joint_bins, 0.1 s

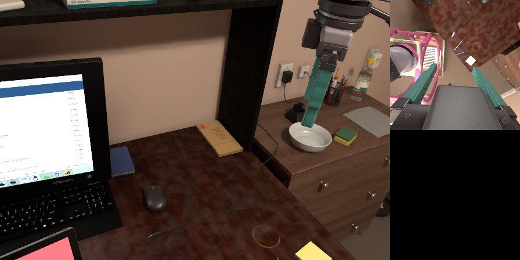R joints 70 -12 -3 115 -26 91 -101, 320 -417 581, 3 0 -100, 1 -100 0, 80. Camera 368 119 863, 21 -79 -57, -95 -31 7

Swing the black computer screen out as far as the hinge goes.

125 135 128 130 141 116 128 255
